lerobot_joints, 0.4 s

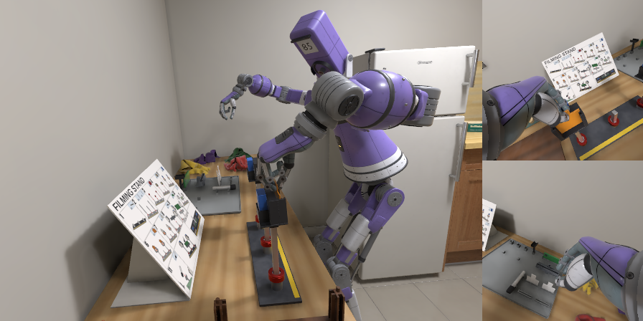R joints 128 71 -84 103 89 -70 38, 528 -292 1161, 0 25 -97, 100 0 -1, 12, tips 15 34 124, 23 61 126, 6 60 125, -10 41 66. L joints 82 91 -50 67 116 -70 -27, 434 581 1083, 1 -23 -97, -100 8 -2, 0, tips 15 -40 124, 23 -55 125, 6 -52 126, -10 -43 56. Torso joints 452. Base. Camera 527 1127 1283, -3 -97 -25, -100 5 -6
{"right_j1.pos": 128.0, "right_j2.pos": 71.4, "right_j3.pos": -83.8, "right_j4.pos": 102.7, "right_j5.pos": 89.5, "right_j6.pos": -70.2, "right_j7.pos": 38.3, "right_grip.pos": 12, "right_thumb_x.pos": 15.1, "right_thumb_y.pos": 33.8, "right_thumb_z.pos": 124.3, "right_index_x.pos": 23.5, "right_index_y.pos": 60.6, "right_index_z.pos": 125.6, "right_middle_x.pos": 6.0, "right_middle_y.pos": 60.4, "right_middle_z.pos": 125.3, "right_ring_x.pos": -10.1, "right_ring_y.pos": 40.5, "right_ring_z.pos": 66.1, "left_j1.pos": 82.4, "left_j2.pos": 91.0, "left_j3.pos": -49.7, "left_j4.pos": 66.8, "left_j5.pos": 116.0, "left_j6.pos": -70.3, "left_j7.pos": -27.3, "left_grip.pos": 0, "left_thumb_x.pos": 15.1, "left_thumb_y.pos": -40.1, "left_thumb_z.pos": 124.5, "left_index_x.pos": 23.1, "left_index_y.pos": -54.5, "left_index_z.pos": 124.7, "left_middle_x.pos": 5.6, "left_middle_y.pos": -52.4, "left_middle_z.pos": 125.7, "left_ring_x.pos": -10.1, "left_ring_y.pos": -43.0, "left_ring_z.pos": 55.9, "t1.pos": 451.8, "forward.pos": 0.0, "left.pos": 0.0, "turn_left.pos": 0.0}

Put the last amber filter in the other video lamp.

{"right_j1.pos": 128.0, "right_j2.pos": 71.4, "right_j3.pos": -83.8, "right_j4.pos": 102.7, "right_j5.pos": 89.5, "right_j6.pos": -70.3, "right_j7.pos": 38.4, "right_grip.pos": 12, "right_thumb_x.pos": 15.1, "right_thumb_y.pos": 33.9, "right_thumb_z.pos": 124.3, "right_index_x.pos": 23.5, "right_index_y.pos": 60.9, "right_index_z.pos": 125.6, "right_middle_x.pos": 6.0, "right_middle_y.pos": 60.3, "right_middle_z.pos": 125.3, "right_ring_x.pos": -10.1, "right_ring_y.pos": 40.5, "right_ring_z.pos": 65.4, "left_j1.pos": 81.4, "left_j2.pos": 91.5, "left_j3.pos": -50.7, "left_j4.pos": 67.3, "left_j5.pos": 117.3, "left_j6.pos": -68.6, "left_j7.pos": -28.0, "left_grip.pos": 0, "left_thumb_x.pos": 16.3, "left_thumb_y.pos": -52.9, "left_thumb_z.pos": 119.9, "left_index_x.pos": 22.2, "left_index_y.pos": -49.3, "left_index_z.pos": 122.7, "left_middle_x.pos": 5.7, "left_middle_y.pos": -46.0, "left_middle_z.pos": 122.9, "left_ring_x.pos": -10.1, "left_ring_y.pos": -43.1, "left_ring_z.pos": 55.9, "t1.pos": 451.8, "forward.pos": 0.0, "left.pos": 0.1, "turn_left.pos": 0.0}
